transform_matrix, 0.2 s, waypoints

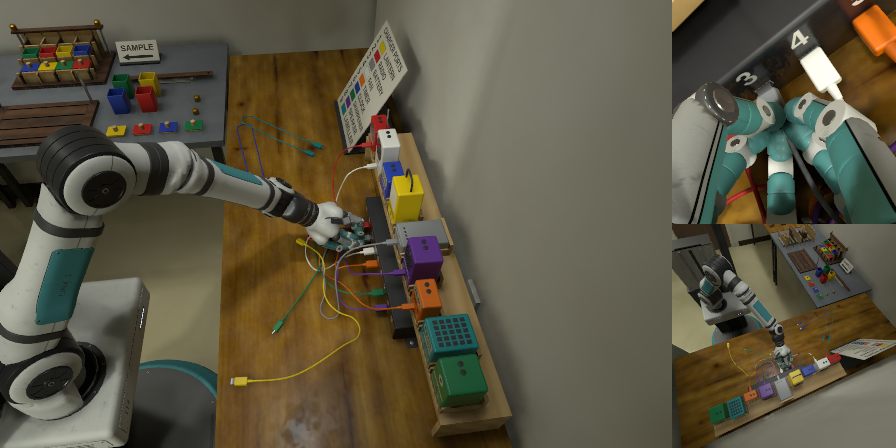R 653 302 22, 74 -3 -67, -67 1 -74, 1, tips 0 -12 142, 12 -3 149, 5 4 145, -6 4 145, -14 -3 148. Base. Camera 511 -348 906, 8 62 -78, 99 -12 1
matrix: -0.028 -0.669 0.742 0.653 -1.000 0.013 -0.026 0.302 0.008 -0.743 -0.669 0.022; gripper: 0.001; thumb: 0.000 -0.012 0.142; index: 0.012 -0.003 0.149; middle: 0.005 0.004 0.145; ring: -0.006 0.004 0.145; little: -0.014 -0.003 0.148
base: 0.000 0.000 0.000

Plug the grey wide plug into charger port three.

matrix: -0.029 -0.667 0.745 0.658 -1.000 0.016 -0.024 0.301 0.004 -0.745 -0.667 0.024; gripper: 0.004; thumb: 0.000 -0.010 0.141; index: -0.011 0.004 0.134; middle: -0.006 -0.008 0.135; ring: 0.005 -0.008 0.136; little: 0.007 0.002 0.135
